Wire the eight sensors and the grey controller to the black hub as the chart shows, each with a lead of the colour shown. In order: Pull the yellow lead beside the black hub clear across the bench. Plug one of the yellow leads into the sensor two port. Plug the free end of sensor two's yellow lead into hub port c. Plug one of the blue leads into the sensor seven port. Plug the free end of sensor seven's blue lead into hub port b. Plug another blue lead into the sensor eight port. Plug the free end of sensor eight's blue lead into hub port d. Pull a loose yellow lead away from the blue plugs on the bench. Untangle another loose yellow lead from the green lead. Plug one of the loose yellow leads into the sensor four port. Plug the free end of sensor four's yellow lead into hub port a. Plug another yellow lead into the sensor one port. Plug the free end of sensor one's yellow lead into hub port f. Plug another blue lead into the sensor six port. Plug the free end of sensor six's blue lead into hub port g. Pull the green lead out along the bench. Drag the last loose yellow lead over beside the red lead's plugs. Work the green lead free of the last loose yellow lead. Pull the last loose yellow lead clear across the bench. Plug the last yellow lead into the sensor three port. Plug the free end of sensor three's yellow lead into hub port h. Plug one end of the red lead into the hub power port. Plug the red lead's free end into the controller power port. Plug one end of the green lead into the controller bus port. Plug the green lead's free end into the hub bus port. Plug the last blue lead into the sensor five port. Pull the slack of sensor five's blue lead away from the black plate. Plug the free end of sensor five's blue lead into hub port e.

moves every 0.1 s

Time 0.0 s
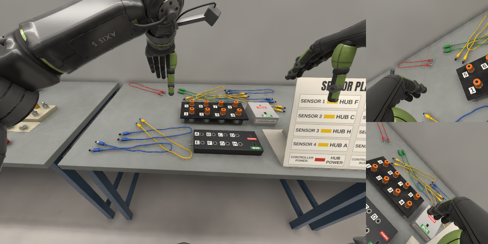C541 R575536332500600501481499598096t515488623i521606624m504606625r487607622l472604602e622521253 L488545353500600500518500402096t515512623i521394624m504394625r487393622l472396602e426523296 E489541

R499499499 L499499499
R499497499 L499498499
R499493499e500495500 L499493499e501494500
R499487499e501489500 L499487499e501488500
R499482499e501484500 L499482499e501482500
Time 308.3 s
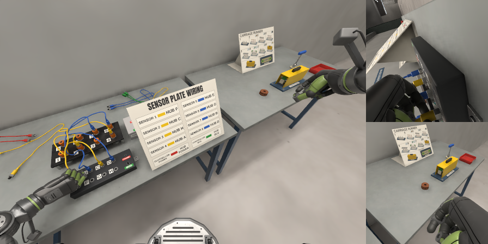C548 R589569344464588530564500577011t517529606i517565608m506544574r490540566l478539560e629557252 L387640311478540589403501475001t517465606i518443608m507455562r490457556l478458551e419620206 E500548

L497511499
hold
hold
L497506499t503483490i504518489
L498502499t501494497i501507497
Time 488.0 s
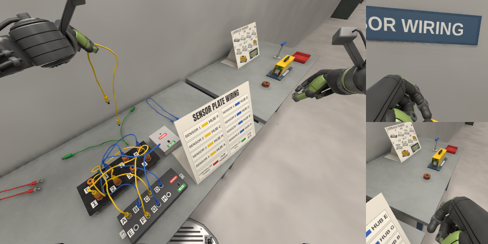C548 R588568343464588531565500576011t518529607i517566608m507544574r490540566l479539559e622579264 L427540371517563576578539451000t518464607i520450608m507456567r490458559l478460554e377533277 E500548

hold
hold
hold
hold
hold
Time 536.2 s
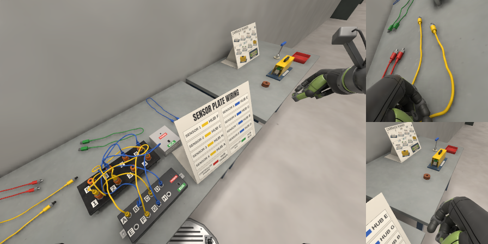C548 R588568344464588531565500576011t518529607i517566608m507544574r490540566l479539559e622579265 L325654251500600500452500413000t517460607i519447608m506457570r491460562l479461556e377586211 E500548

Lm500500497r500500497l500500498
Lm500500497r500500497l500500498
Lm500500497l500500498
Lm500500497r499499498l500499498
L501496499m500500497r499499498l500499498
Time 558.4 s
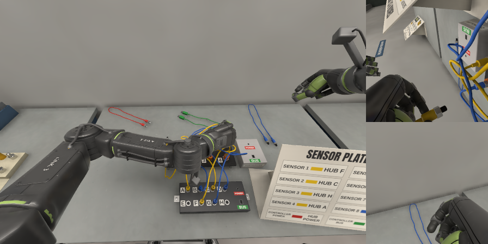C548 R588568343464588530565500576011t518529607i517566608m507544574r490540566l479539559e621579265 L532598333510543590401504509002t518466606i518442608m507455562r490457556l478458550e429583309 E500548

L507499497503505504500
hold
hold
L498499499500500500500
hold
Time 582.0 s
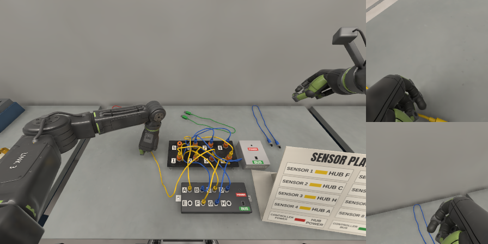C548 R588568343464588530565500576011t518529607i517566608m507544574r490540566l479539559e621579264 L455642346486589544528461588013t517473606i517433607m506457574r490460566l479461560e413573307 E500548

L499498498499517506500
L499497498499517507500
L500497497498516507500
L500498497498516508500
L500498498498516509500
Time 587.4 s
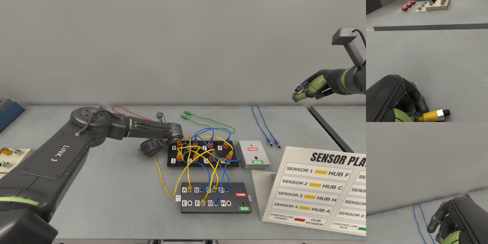C548 R588568343464588531565500576011t518529607i517566608m507544574r490540566l479539559e621579264 L454654349476588541586500551004t518468606i519441608m506457574r490460566l479461560e434572313 E500548

Lt500497500i500501500
Lt500499499i500502499l500500499
Lt500496498i500505497m500500498r500499498l500500498
Lt500494497i501507496m500500497r500500497l501500497
Lt500495498i501506497m500500497r500500497
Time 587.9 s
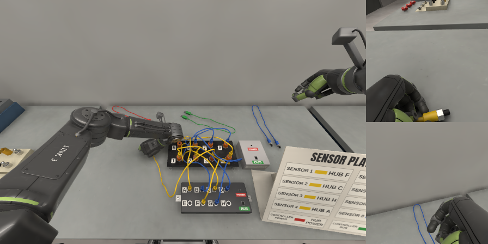C548 R588568343464588530565500576011t518529607i517566608m507544574r490540566l479539559e621579264 L454654349477588541586500551002t518466606i518443607m507457571r490460564l479461557e434572313 E500548

L499500499t500498499i501504499m500500497r500500497l501500497
Li500503499m500500497r500500497
Lm500500497r500500497l500499498
Lt500498499i501504499m500500497
Lt500497498i501505498m500500497r500499498l500499498
Lt500496498r500499498
L499498499t500494497i501507496m500499498l500499498
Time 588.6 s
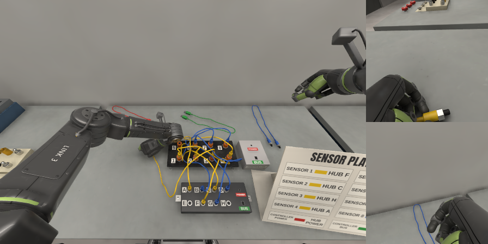C548 R588568343464588531565500576011t518529607i517566608m507544574r490540566l479539559e621579264 L454654349476588541586500551002t518466606i519442608m507457565r490459559l479460553e434572313 E500548

L499486499t501489495i502512494r499499499
L499470500t501488494i502513493r499499498l500499499
L499456500501499499500t501492496i502508496m500499499l500499499
L499449500501498498500t500493496i499507496r500499498e488465504
L498447501502496496500t501493496m500500499e492453504
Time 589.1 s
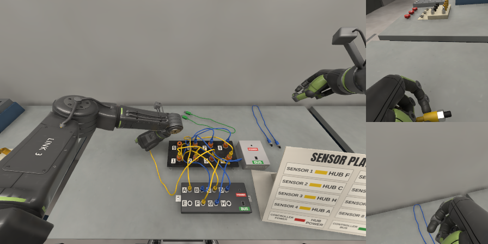C548 R588568343464588530565500576011t518529607i517566608m507544574r490540566l479539559e621579264 L454637349477588541586498552002t517466606i520443608m507455564r490458557l478458551e429561314 E500548

L498447502504493494500t502491495i500508495m500500499r500499499e493451501
L497447503505490492500t502490494i502510495e485459496
L497447504505489490500t501488494i502511494e482465493
L496452504506488489500t501487493i502512493e483466491
L497457504506487489500t502486492i503514492e487470491
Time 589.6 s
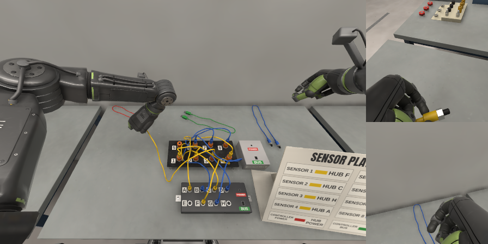C548 R588568343464588530565500576011t518529607i517566608m507544574r490540566l479539559e621579264 L453609351484587546573479565002t518466606i520443608m507455563r490457556l478458551e421538312 E500548

L497466504506487488500t502490494i501510494l500500499e485480491
L497476504507488488500t502494497i498506497r500499499
L497487504507488489500
L497493504507487489500i500506497
L497498504507487488500
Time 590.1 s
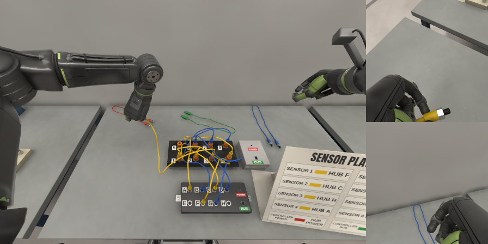C548 R588568343464588531565500576011t518529607i517566608m507544574r490540566l479539559e621579264 L453598354491584554549457576002t518466606i519443608m507455563r490457555l478458550e412532308 E500548

L497500503507488488500
L497500503507488488500
L497499503507488488500
L497499503507488489500
L497500503506488489500
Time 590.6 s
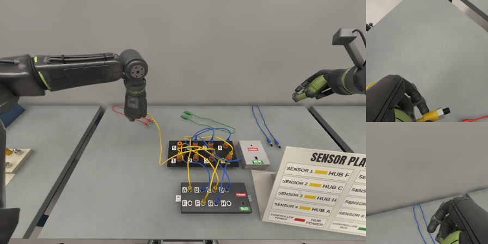C548 R588568343464588531565500576011t518529607i517566608m507544574r490540566l479539559e621579264 L452597357495577563519439577002t518466606i519443608m507455563r490457555l478458550e403535304 E500548

L498500504506488488500
L498500504507488488500
L497500503507488488500
L497500503507488488500
L498500503507487488500
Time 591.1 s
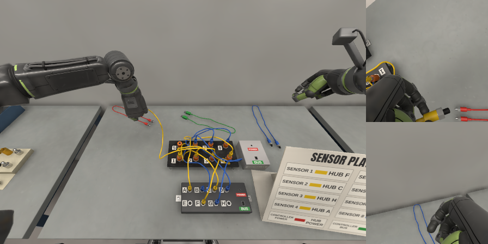C548 R588568343464588530565500576011t518529607i517566608m507544574r490540566l479539559e621579264 L451598360496570571487429569002t518466606i519443608m507455563r490457555l478458550e395539299 E500548

L498500503507488489500
L498499503506491491500
L499499502504493493500
hold
hold
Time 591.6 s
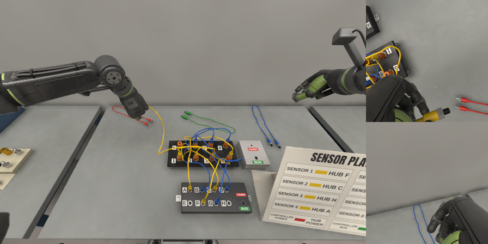C548 R588568343464588531565500576011t518529607i517566608m507544574r490540566l479539559e622579264 L451598362494565576466427559002t518466606i519443608m507455563r490457555l478458550e391541296 E500548

hold
L499499499 B497499500
B489495500
B477490500
B466485500
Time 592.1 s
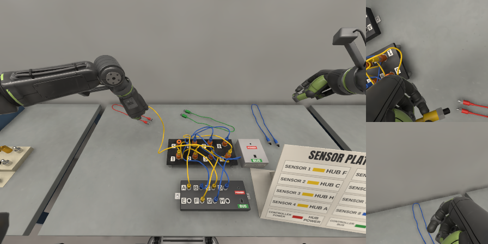C549 R588569342464588530565500576011t518529607i517566608m507544574r490540566l479539559e623578261 L451598361494565575466428560002t518466606i519443608m507455563r490457555l478458550e391541293 E500548

B456481500
B449477500
B444475500
B443475500
Lt500494496 B444476500
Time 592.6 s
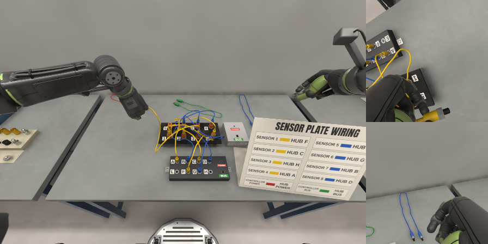C548 R588568343464588531565500576011t518529607i517566608m507544574r490540566l479539559e621579264 L451597362494565576466427559002t518466606i519443608m507455563r490457555l478458550e390541296 E500548

B447477500
B453480500
B462483500
B473488500
B484493500
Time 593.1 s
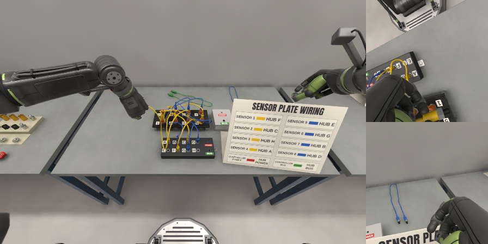C548 R588568344464588531565500576011t518529607i517566608m507544574r490540566l479539559e621579266 L450597363494564576466427559002t518466606i519443608m507455563r490457555l478458550e390542298 E500548

hold
hold
hold
hold
hold
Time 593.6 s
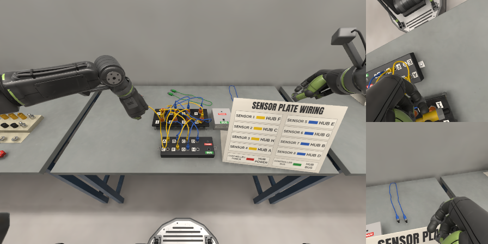C548 R588569343464588530565500576011t518529607i517566608m507544574r490540566l479539559e622579263 L451598362494565576466427560002t518466606i519443608m507455563r490457555l478458550e391541295 E500548

hold
hold
hold
hold
hold
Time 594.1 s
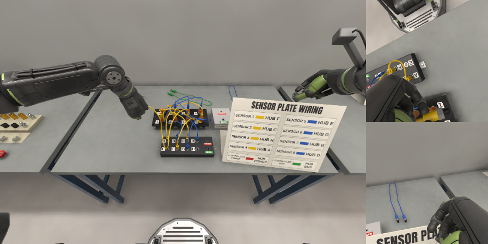C548 R588568343464588530565500576011t518529607i517566608m507544574r490540566l479539559e621579264 L451598362494565576466427559002t518466606i519443608m507455563r490457555l478458550e391541296 E500548

hold
hold
hold
hold
hold
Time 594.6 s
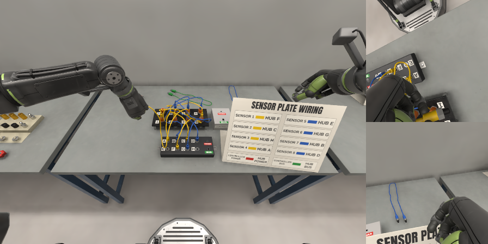C548 R588568343464588531565500576011t518529607i517566608m507544574r490540566l479539559e621579264 L451598362494565576466427559002t518466606i519443608m507455563r490457555l478458550e390541296 E500548

hold
hold
hold
L497499508502497497500
L494499519504493493500
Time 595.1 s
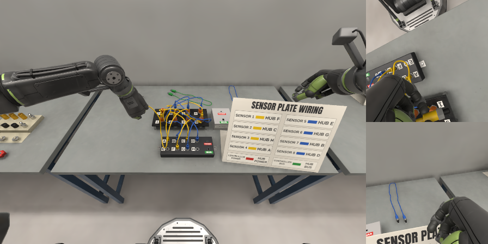C548 R588568343464588531565500576011t518529607i517566608m507544574r490540566l479539559e621579264 L451598364494564577464427558002t518466606i519443608m507455563r490457555l478458550e390542296 E500548

L492500526505490491500
L494501527506488489500
L505502515507487489500i501507496
L517504501508487489500t500492495i502509495l500500501
L526505490508488488500t500490495i502510495
